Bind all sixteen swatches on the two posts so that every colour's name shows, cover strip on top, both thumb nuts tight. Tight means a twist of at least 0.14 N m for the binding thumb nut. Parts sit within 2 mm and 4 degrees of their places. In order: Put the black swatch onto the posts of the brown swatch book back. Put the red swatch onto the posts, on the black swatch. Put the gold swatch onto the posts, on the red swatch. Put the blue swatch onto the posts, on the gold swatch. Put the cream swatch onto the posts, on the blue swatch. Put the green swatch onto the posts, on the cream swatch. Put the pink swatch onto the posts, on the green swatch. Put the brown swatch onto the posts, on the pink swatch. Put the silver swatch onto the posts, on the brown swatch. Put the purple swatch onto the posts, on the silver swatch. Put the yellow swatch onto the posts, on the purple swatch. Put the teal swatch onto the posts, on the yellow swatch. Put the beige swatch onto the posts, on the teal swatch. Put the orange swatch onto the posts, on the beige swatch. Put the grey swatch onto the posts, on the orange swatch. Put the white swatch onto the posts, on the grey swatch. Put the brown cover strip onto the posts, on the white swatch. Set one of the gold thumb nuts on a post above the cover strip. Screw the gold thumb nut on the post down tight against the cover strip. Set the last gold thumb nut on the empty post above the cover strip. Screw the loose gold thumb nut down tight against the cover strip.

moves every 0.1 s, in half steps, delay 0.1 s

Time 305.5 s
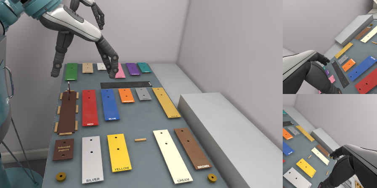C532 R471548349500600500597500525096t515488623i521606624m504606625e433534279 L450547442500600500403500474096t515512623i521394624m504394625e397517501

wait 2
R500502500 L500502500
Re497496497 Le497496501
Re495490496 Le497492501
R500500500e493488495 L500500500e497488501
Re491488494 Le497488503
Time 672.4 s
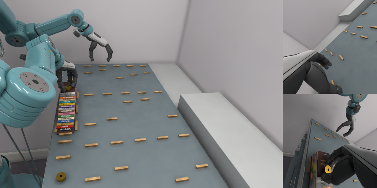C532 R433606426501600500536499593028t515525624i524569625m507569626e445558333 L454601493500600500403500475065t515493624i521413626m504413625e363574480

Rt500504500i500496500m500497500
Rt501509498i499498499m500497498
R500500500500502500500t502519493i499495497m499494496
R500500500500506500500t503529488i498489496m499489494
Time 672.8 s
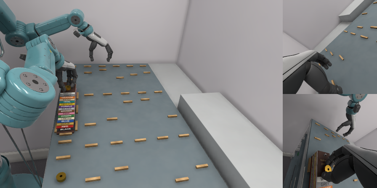C532 R433606426501600500537499593018t516530624i523563625m507563625e445558333 L454601493500600500403500475065t515493624i521413626m504413625e363574480

R501498503500508500500t503530487i498488496m499486494
R501498503500516500500t502527488m499486493
R500498500500526500500t503529488i498487496m499483493
R500500500500534500500t504529487
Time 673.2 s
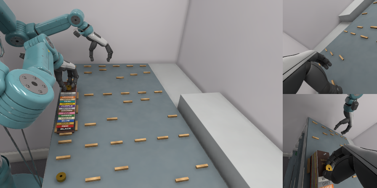C532 R433606426501600500545500589014t515533623i523561624m505564624e444559333 L454601493500600500403500475065t515493624i521413626m504413625e363574480

R502500501500536500500
R503500499500530500500
R501500498500520500500
R501500498498514499500
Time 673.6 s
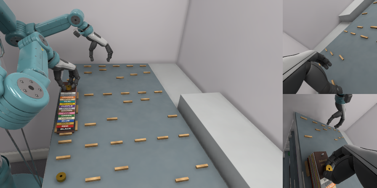C532 R433606426501600500564499577014t513533623i523560624m505564625e439563337 L454601493500600500403500475065t515493624i521413626m504413625e362574480

R500500500500496500500
Rt507529487m500481491
hold
hold
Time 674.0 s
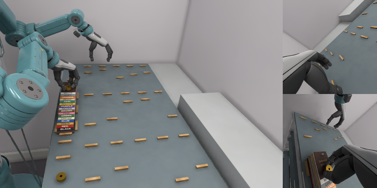C532 R433606426501600500564499577014t513533623i523560624m506564625e439563337 L454601493500600500403500475065t515493624i521413626m504413625e363574480

hold
R501500498500518500500
R501500498500534500500
R501500498500540500500
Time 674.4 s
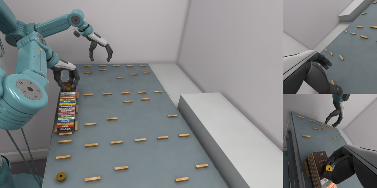C532 R432606426501600501570499572014t513533623i523560624m506564625e438564337 L454601493500600500403500475065t515493624i521413626m504413625e363574480

R503498497500540500500
R503498497500540500500t509530487e478508528
R501500496498538499500
R501500496498526499500
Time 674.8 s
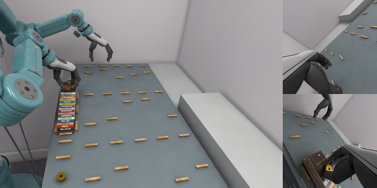C532 R433606426501600501587499550014t511533623i523559624m507565625e433567343 L454601493500600500403500475065t515493624i521413626m504413625e362574480

hold
Rt511530487
hold
R501500498500500500500
hold
R501500498
